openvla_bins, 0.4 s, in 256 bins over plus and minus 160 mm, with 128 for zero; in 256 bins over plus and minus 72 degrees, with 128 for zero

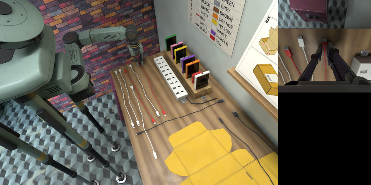R 4 -207 1210, 20 62 76, 94 -35 3, 15. Base. Camera 798, -20 -63 -75

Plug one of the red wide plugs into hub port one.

121 107 103 128 128 128 24 128 128 128
